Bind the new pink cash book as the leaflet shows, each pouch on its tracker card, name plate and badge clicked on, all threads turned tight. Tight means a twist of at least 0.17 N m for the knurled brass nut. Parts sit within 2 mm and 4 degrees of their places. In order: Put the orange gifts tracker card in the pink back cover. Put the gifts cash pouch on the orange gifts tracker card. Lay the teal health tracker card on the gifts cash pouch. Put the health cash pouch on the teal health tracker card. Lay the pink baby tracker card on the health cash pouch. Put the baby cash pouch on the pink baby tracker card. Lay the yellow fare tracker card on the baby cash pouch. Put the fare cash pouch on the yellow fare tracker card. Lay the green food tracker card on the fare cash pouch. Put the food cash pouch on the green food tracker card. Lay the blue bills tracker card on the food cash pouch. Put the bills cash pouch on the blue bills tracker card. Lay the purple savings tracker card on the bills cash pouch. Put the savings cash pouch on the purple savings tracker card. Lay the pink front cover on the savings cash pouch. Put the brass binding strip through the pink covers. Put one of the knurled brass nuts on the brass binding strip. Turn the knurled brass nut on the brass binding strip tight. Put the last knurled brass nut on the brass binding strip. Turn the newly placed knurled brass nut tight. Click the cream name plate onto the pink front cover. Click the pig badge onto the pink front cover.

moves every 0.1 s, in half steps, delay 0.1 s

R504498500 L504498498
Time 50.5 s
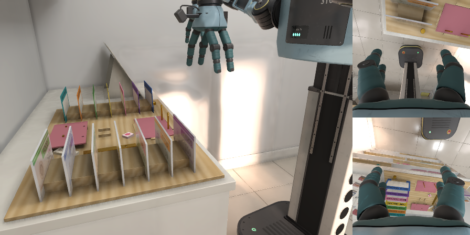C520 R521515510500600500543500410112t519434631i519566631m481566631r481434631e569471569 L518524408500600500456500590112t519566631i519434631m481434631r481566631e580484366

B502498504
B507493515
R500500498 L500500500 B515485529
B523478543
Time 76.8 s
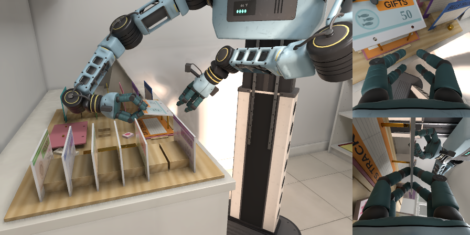C520 R469565442599514499514401505000t519494629i519507630m481507630r481494630e455506483 L504566459438572533521475594019t519518631i519482631m481482631r481518631e579516377

R504512501498500506500
R504512501499500508500
R504512501498500510500
R504512501498500510500t500530477i500455452m500455451
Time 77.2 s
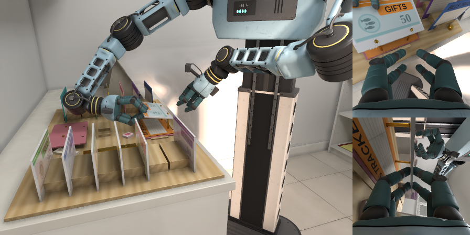C520 R469568442599516499516402506000t519495629i519507630m481507630r481494630e455507483 L504566459438572533521475594019t519518631i519482631m481482631r481518631e579516377

R504510501496500509500
R502510501496500509500
R502510501496500509500
R502512501496500509500
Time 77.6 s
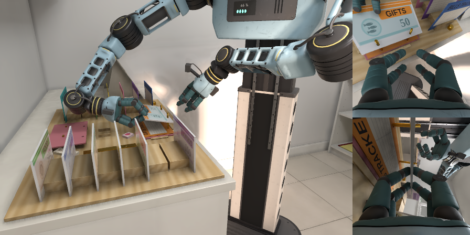C520 R470570442598521498521402507000t519494629i519507630m481507630r481494630e455506484 L505566459438571533521475594019t519518631i519482631m481482631r481518631e579516377

R502510501498498510500
R502508501499498508500
R502504501498500506500
hold
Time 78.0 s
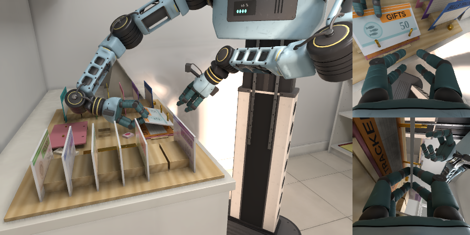C520 R470572442597526499526404509000t519494629i519507630m481506630r481494630e454506485 L505566459438571533521475594019t519518631i519482631m481482631r481518631e579516377

R502500501499500502500
hold
hold
R502498501496500509500t500524485i500461467m500461467r500537469
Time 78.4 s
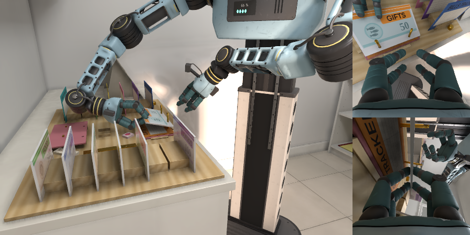C520 R470572442596527498527404509000t519494629i519507630m481506630r481494630e454505485 L505566459438571533521475594019t519518631i519482631m481482631r481518631e579516377

R504500501495500519500t500509496i500484492m500484492r500515492
R504502501492500531500t500499500i500501500m500501500r500499500
R506502502489500539500t500497500i500503500m500503500r500497500
R502504501487500544500t500496500i500505500m500505500r500496500
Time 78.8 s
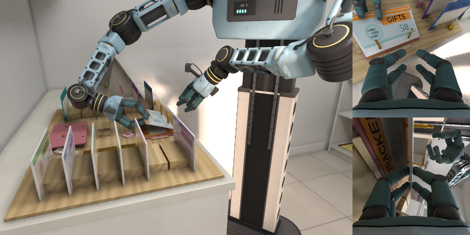C520 R470573442593537497537408511000t519492630i519509631m481508631r481491631e453502489 L504566459438571533521475594019t519518631i519482631m481482631r481518631e579516377

R494502498487500546500t500494500i500506500m500507500r500494500
R477498493487500544500t500494500i500506500r500494500
R458492493487500540500t500496501i500504501
R441470503487500534500
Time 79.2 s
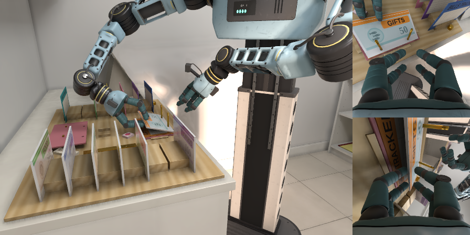C520 R468574442580559494559421518013t519486630i519515630m481514631r481486631e451494498 L505566459438571533521475594019t519518631i519482631m481482631r481518631e579516377

R432444521489502528500r500500501
R423418535488502525500
R417404543486502525500
R412398546486502525500
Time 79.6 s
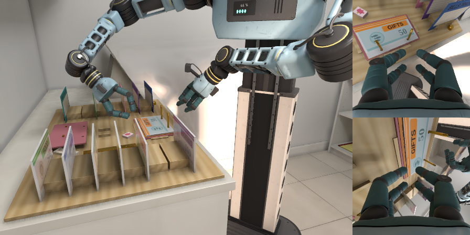C520 R455565445569571489572434522015t519485631i519516631m481515631r481485631e451486505 L504566459438571533521475594019t519518631i519482631m481482631r481518631e579516377

R411396548486502525500
R409396547486502525500
R409398549486502527500
R401408552485502528500
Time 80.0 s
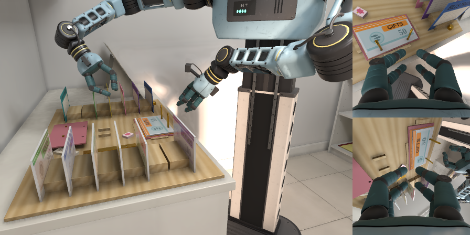C520 R440548452558580481581448526015t519485631i519516631m481515631r481485632e454477515 L505566459438571533521475594019t519518631i519482631m481482631r481518631e579516377

R395420556484504530500
R387442560483504532500
R380464561483504534500
R377484564482504536500
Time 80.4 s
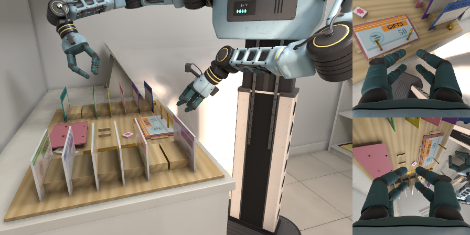C520 R418536463540587471590468529015t519485631i519516631m481515631r481485632e458471521 L505566459438571533521475594019t519518631i519482631m481482631r481518631e579516377

R375500564480504535500
R385518559483502534500
R398534553484502530500
R422550541488502525500
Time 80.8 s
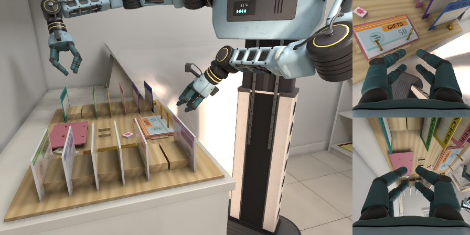C520 R398537472524589461595488530015t519485631i519516631m481515631r481485632e456473519 L504566459438572533521475594019t519518631i519482631m481482631r481518631e579516377

R444558530492502521500
R465568519497502514500
R481572512
R492576505499502504500
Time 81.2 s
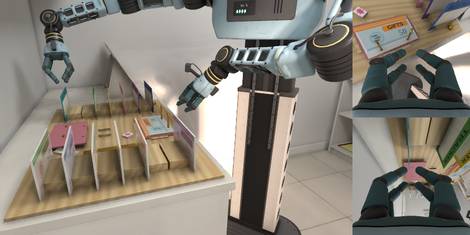C520 R390546476516589457596497529015t519485631i519516631m481515631r481485632e454476516 L505566459438572533521475594019t519518631i519482631m481482631r481518631e579516377

R497574503
R501564503
R504550501501500503500
R504530501
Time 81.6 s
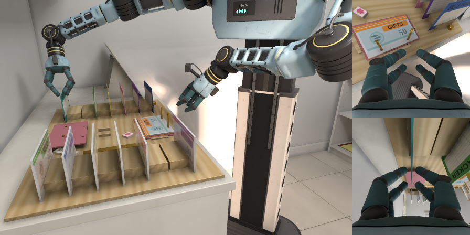C520 R389559477515589457596498529015t519485631i519516631m481515631r481485632e452483510 L504566459438572533521475594019t519518631i519482631m481482631r481518631e579516377

hold
hold
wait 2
Rt500505500i500494500m500496501r500506500
hold
